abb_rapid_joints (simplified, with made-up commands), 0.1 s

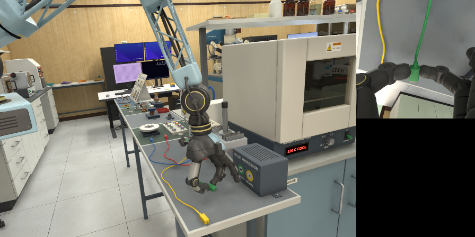R joints 26 51 -10 112 17 13 -50, 557 -363 900, 3 -10 -99, 100 4 2, 12, tips 0 -20 157, 30 96 176, 0 15 160, -30 95 176. Torso joints 679. Camera 99 -828 1308, 59 76 -27, 78 -62 -8
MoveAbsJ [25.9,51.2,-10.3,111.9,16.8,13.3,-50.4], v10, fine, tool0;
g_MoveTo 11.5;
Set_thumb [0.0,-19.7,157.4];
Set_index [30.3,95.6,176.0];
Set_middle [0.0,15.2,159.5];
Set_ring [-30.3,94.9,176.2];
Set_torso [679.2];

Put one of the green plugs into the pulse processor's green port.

MoveAbsJ [27.2,51.1,-8.0,111.3,12.7,13.1,-55.7], v100, fine, tool0;
g_MoveTo 0.3;
Set_thumb [0.0,-2.7,147.4];
Set_index [30.3,95.4,176.1];
Set_middle [0.0,-12.0,142.2];
Set_ring [-30.3,94.5,176.3];
